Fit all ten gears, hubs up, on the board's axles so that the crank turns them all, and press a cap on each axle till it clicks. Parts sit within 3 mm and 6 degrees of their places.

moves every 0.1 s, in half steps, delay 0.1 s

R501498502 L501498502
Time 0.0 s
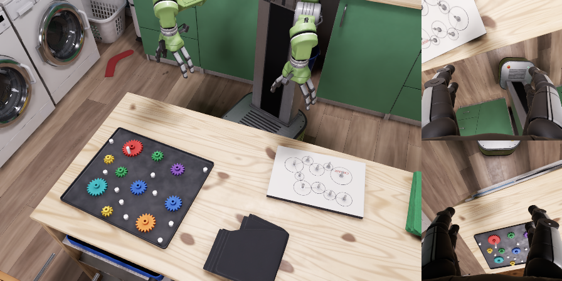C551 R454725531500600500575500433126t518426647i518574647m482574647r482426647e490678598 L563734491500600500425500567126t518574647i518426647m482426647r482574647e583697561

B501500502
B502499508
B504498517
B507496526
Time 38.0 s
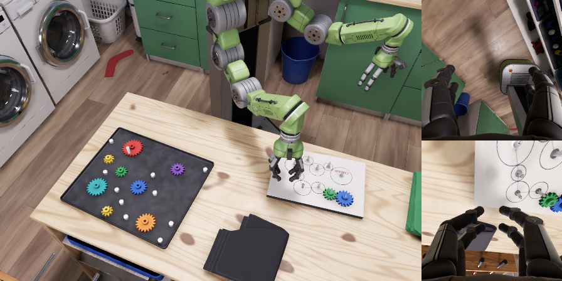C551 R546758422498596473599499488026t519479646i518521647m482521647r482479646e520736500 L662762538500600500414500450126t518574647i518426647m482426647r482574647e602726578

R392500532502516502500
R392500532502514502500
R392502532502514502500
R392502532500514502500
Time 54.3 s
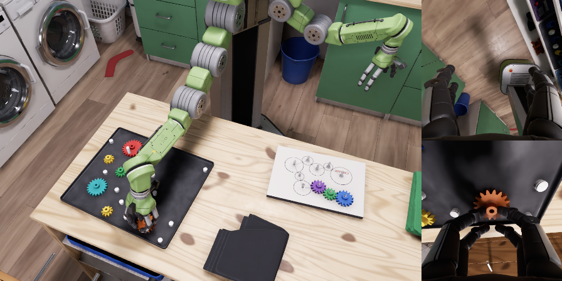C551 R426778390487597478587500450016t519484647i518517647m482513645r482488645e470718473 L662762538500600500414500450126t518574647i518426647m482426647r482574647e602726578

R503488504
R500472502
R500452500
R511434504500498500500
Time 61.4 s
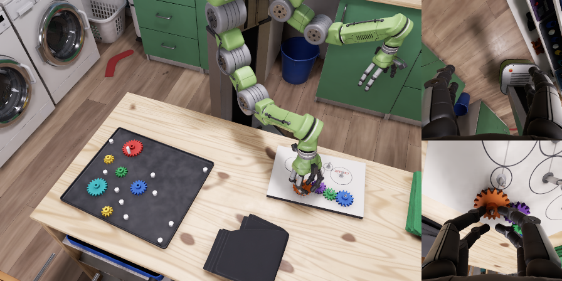C551 R568773417509597476593500536019t519483647i518518647m482514645r482488645e527741495 L662762538500600500414500450126t518574647i518426647m482426647r482574647e602726578

R482444501498502498500t500496500i500503500m500504501r500494501
R464432500498506500500i500502500m500504501r500494501
R431442497500512500500r500495501
R404464494500518500500m500502501
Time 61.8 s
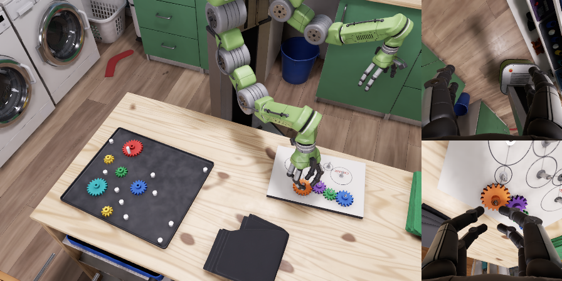C551 R564763417509596475594500534025t519479647i518521647m482518646r482482646e527738494 L662762538500600500414500450126t518574647i518426647m482426647r482574647e602726578

R385484493500520500500m500502501
R383492493500520500500r500499500
R381498493500522500500m500501500r500499500
R381500493500522502500
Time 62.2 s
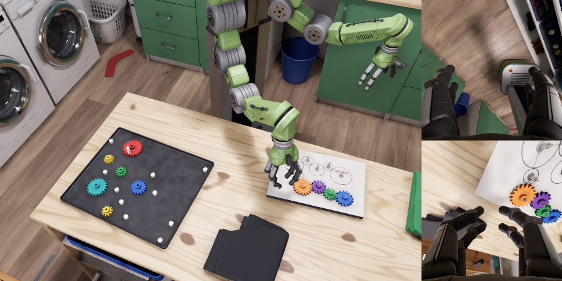C551 R543758416506596474598499522026t519479647i518521647m482520647r482480646e518738495 L662762538500600500414500450126t518574647i518426647m482426647r482574647e602726578

R383500493500522502500
R383498493498522500500
R384500495498522500500
R384500495498522502500
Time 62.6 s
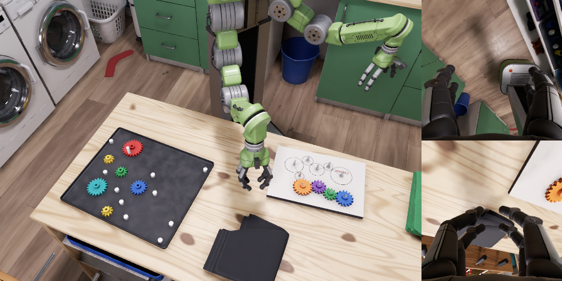C551 R519758414502596472600499506026t519479647i518521647m482521647r482479646e509739496 L662762538500600500414500450126t518574647i518426647m482426647r482574647e602726578

R386498495498522502500
R383498493498522502500
R384498495498520502500
R386498495498520500500
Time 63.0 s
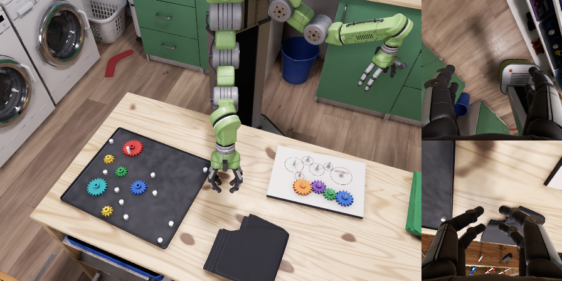C551 R495758412498596471600500491026t519479647i518521647m482521647r482479646e501740495 L662762538500600500414500450126t518574647i518426647m482426647r482574647e602726578

R386498495498522500500
R384498495498522502500
R384498497498522502500
R386498497498522502500
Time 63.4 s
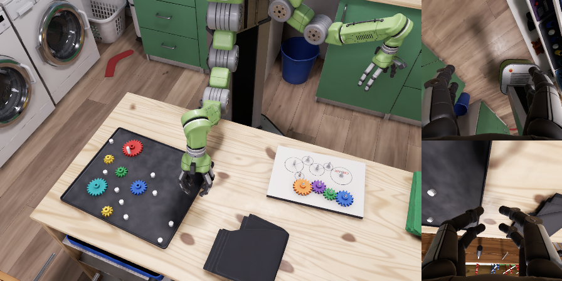C551 R471758411493596471597500476026t519479647i518521647m482521647r482479646e492738492 L662762538500600500414500450126t518574647i518426647m482426647r482574647e602726578

R386496497498522502500
R386496495498522502500
R386498495498522502500
R386498497498520502500
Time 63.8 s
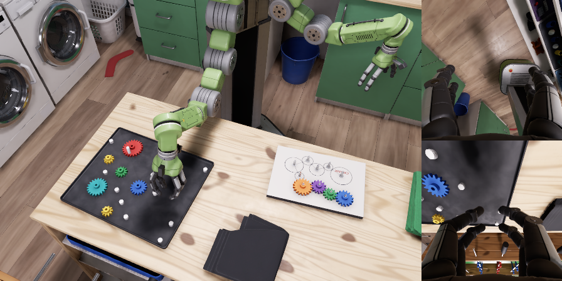C551 R447758410489595472592500461026t519479647i518521647m482521647r482479646e482735489 L662762538500600500414500450126t518574647i518426647m482426647r482574647e602726578

R386496497496520503500
R386496497496522503500
R386498497498522502500
R388502496498522502500
